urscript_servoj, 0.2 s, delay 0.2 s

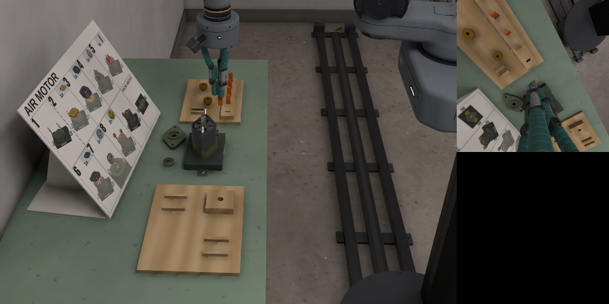R joints 11 8 43 108 -8 33 55, 564 -143 101, 1 0 -100, -99 -14 -1, 5. Torso joints 880. Base. Camera 457 1156 874, 5 -80 -60, -100 -5 -2
servoj([0.1849, 0.1321, 0.7498, 1.8874, -0.1441, 0.5740, 0.9665])
rq_move(245)
set_torso([0.880])
set_base([0.000, 0.000, 0.0000])

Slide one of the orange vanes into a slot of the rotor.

servoj([0.1118, 0.0346, 0.6444, 1.8169, -0.2003, 0.7849, 0.8253])
rq_move(255)
